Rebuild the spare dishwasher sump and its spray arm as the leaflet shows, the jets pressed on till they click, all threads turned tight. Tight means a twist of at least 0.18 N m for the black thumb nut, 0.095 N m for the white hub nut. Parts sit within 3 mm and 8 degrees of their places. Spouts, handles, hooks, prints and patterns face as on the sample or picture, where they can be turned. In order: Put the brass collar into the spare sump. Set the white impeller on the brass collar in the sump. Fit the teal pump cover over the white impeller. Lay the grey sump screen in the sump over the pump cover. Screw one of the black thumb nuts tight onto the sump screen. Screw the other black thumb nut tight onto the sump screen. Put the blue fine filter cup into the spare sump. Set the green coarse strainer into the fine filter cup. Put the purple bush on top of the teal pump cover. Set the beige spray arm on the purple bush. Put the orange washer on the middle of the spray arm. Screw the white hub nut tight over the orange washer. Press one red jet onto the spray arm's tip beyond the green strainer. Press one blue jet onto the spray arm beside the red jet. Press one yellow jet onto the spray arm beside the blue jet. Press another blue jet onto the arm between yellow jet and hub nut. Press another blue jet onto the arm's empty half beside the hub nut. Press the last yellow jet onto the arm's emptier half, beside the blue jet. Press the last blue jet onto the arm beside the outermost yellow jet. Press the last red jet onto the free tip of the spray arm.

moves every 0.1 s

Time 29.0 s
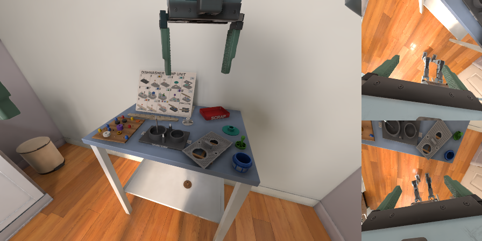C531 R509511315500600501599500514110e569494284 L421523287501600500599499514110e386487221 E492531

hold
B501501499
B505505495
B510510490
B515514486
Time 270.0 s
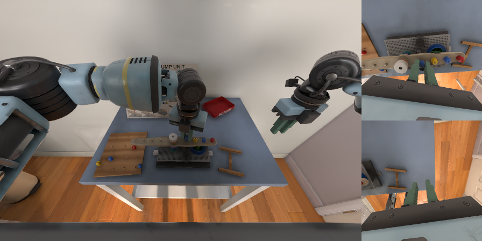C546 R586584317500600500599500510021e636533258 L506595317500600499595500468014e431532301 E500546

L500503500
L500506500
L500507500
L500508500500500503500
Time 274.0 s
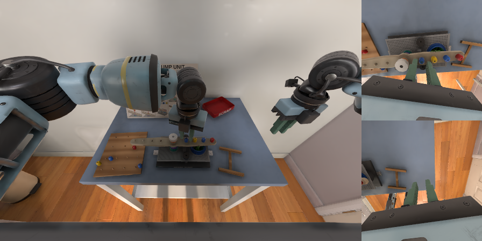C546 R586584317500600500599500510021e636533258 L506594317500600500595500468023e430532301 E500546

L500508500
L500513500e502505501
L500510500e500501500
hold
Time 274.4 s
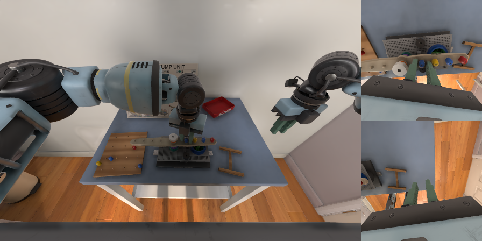C546 R586584317500600500599500510021e636533258 L506598317500600500595500468023e431534301 E500546

hold
L500501500500500500485
hold
L500500500
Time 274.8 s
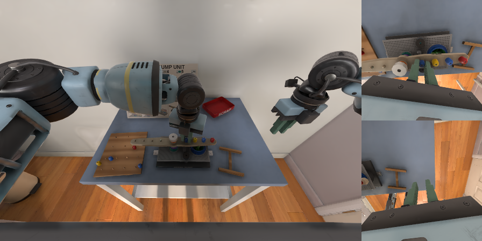C546 R586584317500600500599500510021e636533258 L506598317500600500595500468015e431533301 E500546

hold
hold
L500498500
L500496500
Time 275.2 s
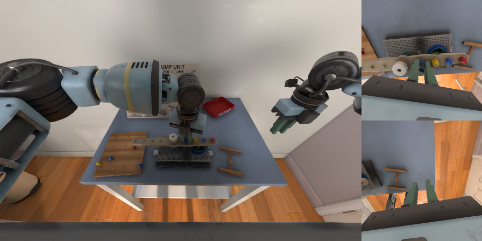C546 R586584317500600500599500510021e636533258 L506598317500600500595500468014e431533301 E500546

hold
hold
L500499500
hold
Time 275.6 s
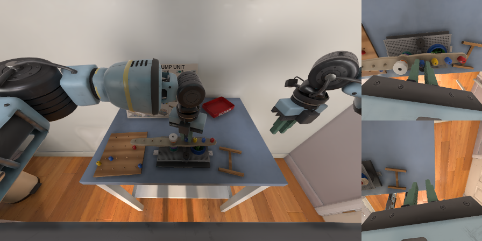C546 R586584317500600500599500510021e636533258 L506597317500600500595500468014e431533301 E500546

hold
hold
L500496500
L500493500
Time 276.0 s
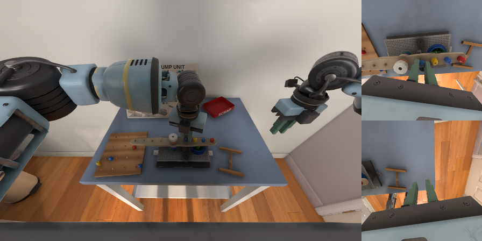C546 R586584317500600500599500510021e636533258 L506596317500600500595500468014e431533301 E500546

L500496500
L500502500
L500506500
L500507500
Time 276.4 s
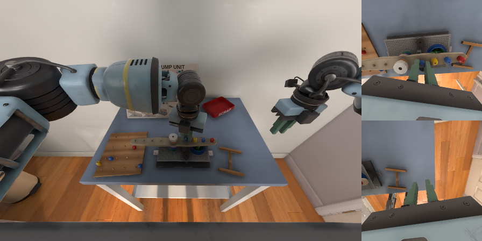C546 R586584317500600500599500510021e636533258 L506597317500600500595500468014e431533301 E500546

L500507500500500502500
L501507500500500504500
L501508500500500504500
L500508500500500503500
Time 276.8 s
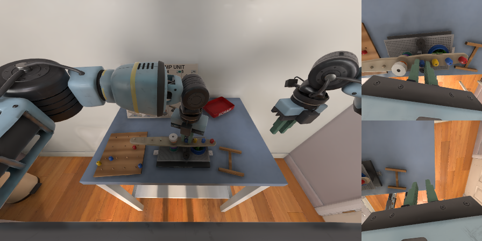C546 R586584317500600500599500510021e636533258 L506599318495600500595504468014e433534301 E500546

L501508500
hold
hold
L500501500499500497500
L500495500499500494500
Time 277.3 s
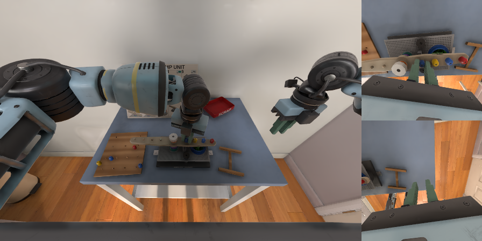C546 R586584317500600500599500510021e636533258 L506599318495600500595505469014e433534301 E500546

L500494500500500495500
hold
L500497499
hold
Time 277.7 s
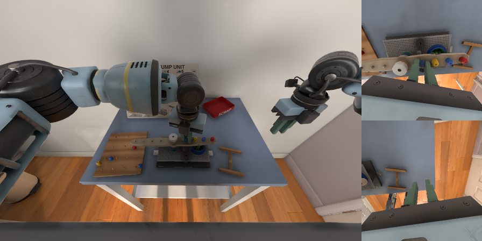C546 R586584317500600500599500510021e636533258 L506597317501600500595499468014e430534301 E500546

hold
hold
hold
hold
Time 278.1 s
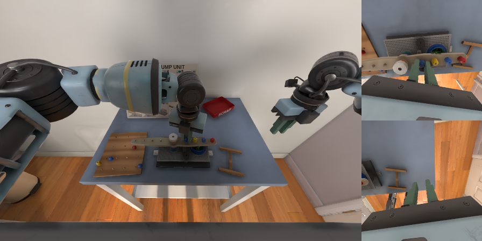C546 R586584317500600500599500510021e636533258 L506597317500600500595500469014e431533301 E500546

L500496500
L500493500
L500496500
L500502500
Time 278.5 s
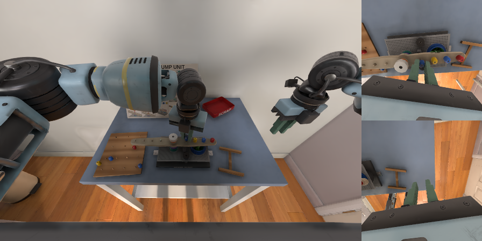C546 R586584317500600500599500510021e636533258 L506595317500600500595500469014e431533301 E500546

L500506500
L500507500
L500508500500500503500
L500509500500500506500
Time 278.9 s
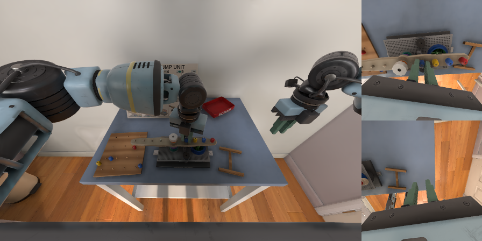C546 R586584317500600500599500510021e636533258 L506598317497600500595502469014e432534301 E500546

L501506500
hold
L500503500500500500500
hold
hold
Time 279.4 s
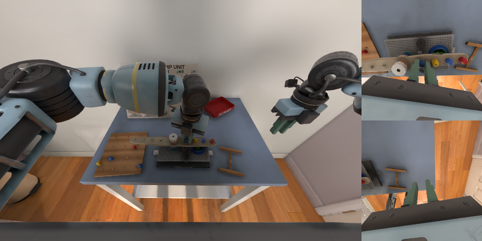C546 R586584317500600500599500510021e636533258 L506599317494600500595505469014e434534301 E500546

L500500500500500497500
L500497500500500494510e488498499
L500497500499500495507
hold
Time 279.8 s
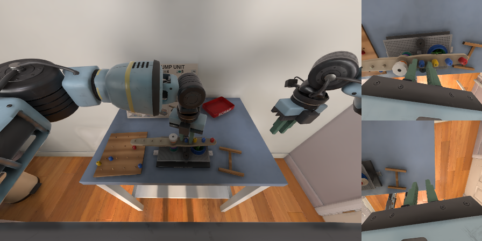C546 R586584317500600500599500510021e636533258 L506598317500600499595500469021e431534301 E500546

hold
L500498500
L500492500
L500487500
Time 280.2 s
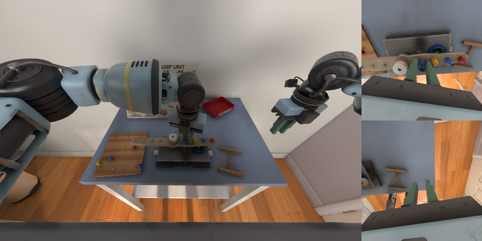C546 R586584317500600500599500510021e636533258 L506597317500600499595500469021e431533301 E500546

L500490500
L499496500
hold
L500500500500499500479
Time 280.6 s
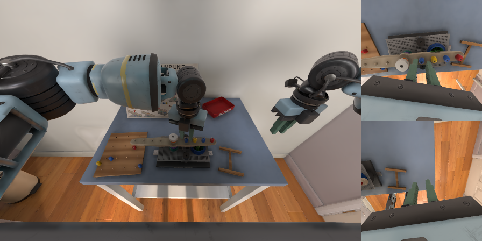C546 R586584317500600500599500510021e636533258 L506594317500600499595499469021e430532301 E500546

hold
hold
hold
L500501500
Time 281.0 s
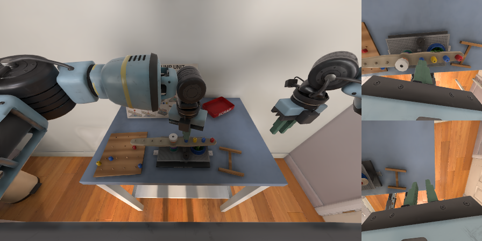C546 R586584317500600500599500510021e636533258 L506594317500600499595499469000e430532301 E500546

L501504500500500503500
L501508500500500506500
L502513500500500505500
L501516501
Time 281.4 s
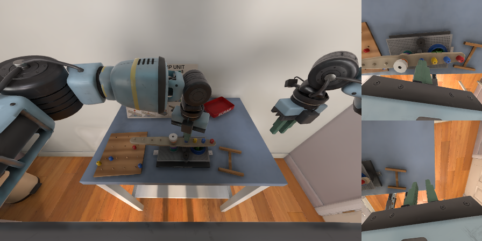C546 R586584317500600501599500510021e636533258 L506596318494600499595505470000e434532301 E500546

L500521500
L500526500
L500527500
L500525500
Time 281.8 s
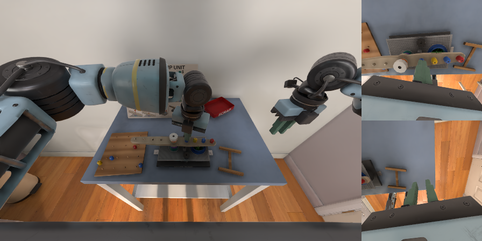C546 R586584317500600501599500510021e636533259 L506596319494600500595505470000e435533302 E500546

L500515500
R501501503 L501501503500500500510
L501502503500500500505
hold
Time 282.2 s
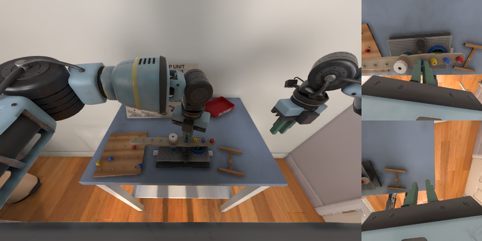C546 R586584317500600500599500510021e636533258 L507596318494600500595506470000e435532301 E500546

hold
hold
hold
L496499499500500496500
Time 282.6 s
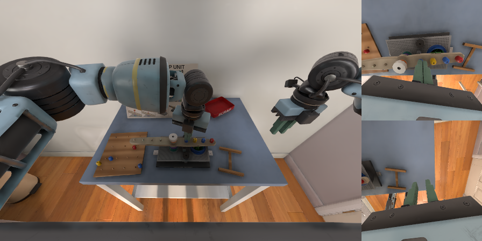C546 R586584317500600500599500510021e636533258 L507596318495600500595505469000e435533301 E500546

L495496498500500493523
L496496498
hold
hold
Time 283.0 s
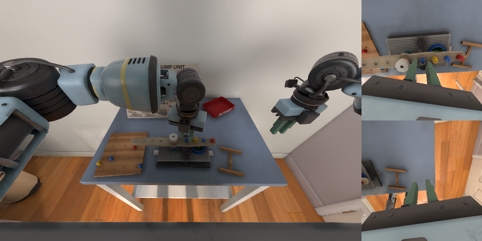C546 R586584317500600500599500510021e636533258 L505595317500600500595500469023e430533301 E500546

L500502500
L499508500
L499513500
L500510500
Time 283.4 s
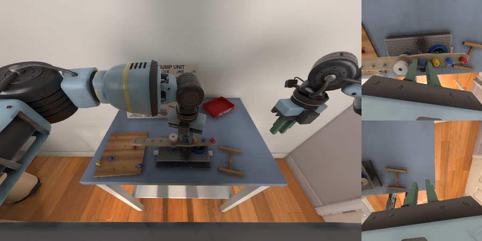C546 R586584317500600500599500510021e636533258 L505598317500600500595500470023e430535301 E500546

hold
hold
L500500500500500500485
hold
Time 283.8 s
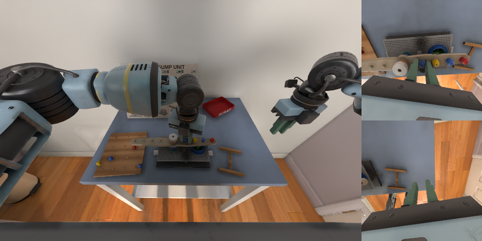C546 R586584317500600500599500510021e636533258 L505598317500600500595500470015e430535301 E500546

hold
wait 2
L499498500
L499497500
L499497500
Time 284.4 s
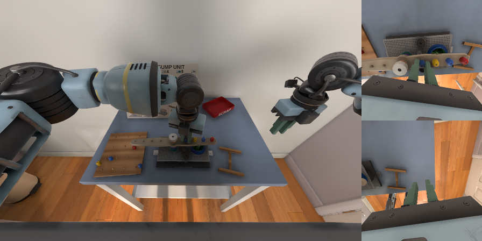C546 R586584317500600500599500510021e636533258 L505598317501600500595499470014e430535301 E500546

hold
hold
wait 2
L499501500
L499502500500500500510
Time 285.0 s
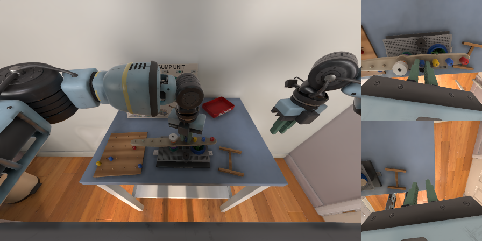C546 R586584317500600500599500510021e636533258 L505598317501600500595499470014e430535301 E500546

L499502500500500500509
hold
L501501500
hold
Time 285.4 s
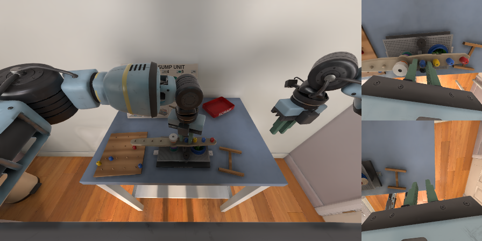C546 R586584317500600500599500510021e636533258 L505599317501600500595499470023e430536301 E500546

hold
hold
hold
hold
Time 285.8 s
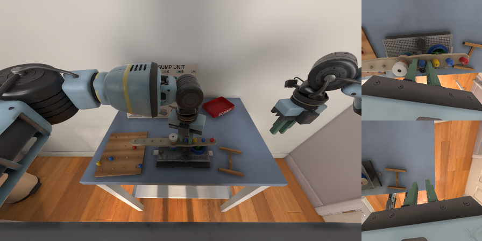C546 R586584317500600500599500510021e636533258 L505599317501600500595499470023e430536301 E500546

hold
L497487500500502500500
L491475499500504500505e493483497
L475474497500506501500
